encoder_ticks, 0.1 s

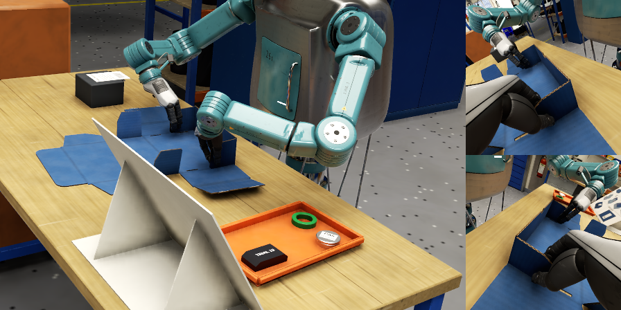R joints 44 37 -44 102 87 -86 -37, 382 -128 29, -32 1 -95, 3 100 0, 1, tips 15 36 124, 22 52 125, 3 53 126. L joints 46 37 -47 101 89 -83 -37, 384 118 28, -32 -1 -95, -2 100 0, 0, tips 16 -40 124, 20 -51 125, 6 -51 126. Torso joints 269. Base. Camera 1207 1557 765, -48 -78 -40, -87 48 9
2544,2465,1553,3205,3042,1074,1630,1,15,36,124,22,52,125,3,53,126,2572,2465,1511,3195,3056,1100,1630,0,16,-40,124,20,-51,125,6,-51,126,269,0,0,2048

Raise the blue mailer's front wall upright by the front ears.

2544,2466,1553,3209,3041,1075,1630,5,16,34,123,22,54,124,4,56,125,2565,2468,1509,3196,3046,1109,1621,1,21,-72,108,19,-33,117,5,-37,118,269,0,0,2048
